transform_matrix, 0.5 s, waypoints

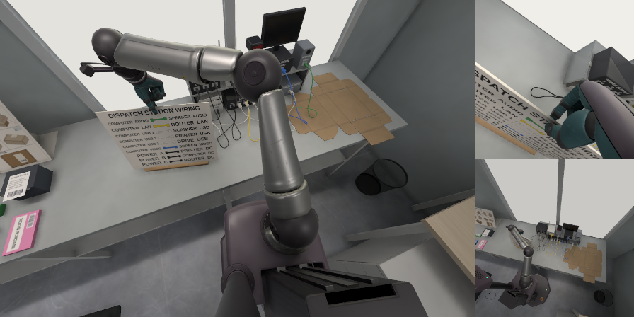R 500 394 289, -33 -8 -94, 94 3 -34, 0, tips 16 38 124, 17 51 124, 7 45 62, -10 43 56, -22 42 51. Base. Head -6 61. Camera 9 147 750, 48 -6 -87, -11 -99 0
matrix: -0.059 0.942 -0.332 0.500 0.996 0.034 -0.081 0.394 -0.065 -0.335 -0.940 0.289; gripper: 0.000; thumb: 0.016 0.038 0.124; index: 0.017 0.051 0.124; middle: 0.007 0.045 0.062; ring: -0.010 0.043 0.056; little: -0.022 0.042 0.051
base: 0.000 0.000 0.000
head: -0.111 1.061

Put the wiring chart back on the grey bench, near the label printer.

matrix: -0.065 0.939 -0.339 0.502 0.996 0.038 -0.084 0.396 -0.066 -0.343 -0.937 0.288; thumb: 0.020 0.063 0.113; index: 0.022 0.028 0.112; ring: -0.010 0.043 0.055; little: -0.021 0.041 0.051
base: 0.000 0.000 0.001
